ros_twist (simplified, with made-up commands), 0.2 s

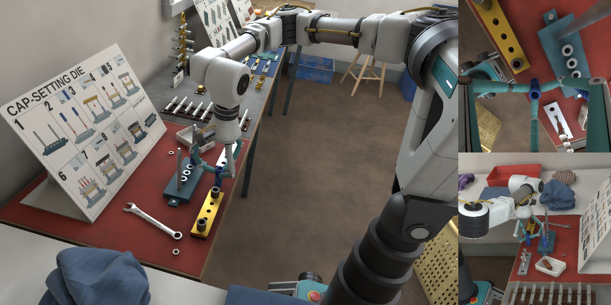R 450 -54 20, 0 0 -100, 56 -83 0, 18, tips 0 -15 167, 13 8 167, -13 7 167. Base. Camera 313 575 597, 15 -79 -60, -96 -25 9

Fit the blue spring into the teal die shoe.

twist: {linear: {x: 0.012, y: 0.013, z: 0.078}, angular: {x: 0.00, y: 0.00, z: 0.00}}
gripper: {position: 0.003}
thumb: {thumb_x: 0.000, thumb_y: 0.000, thumb_z: 0.000}
index: {index_x: 0.000, index_y: 0.000, index_z: 0.000}
middle: {middle_x: 0.005, middle_y: -0.001, middle_z: -0.005}
cmd_vel: {linear: {x: 0.000, y: 0.000}, angular: {z: 0.00}}
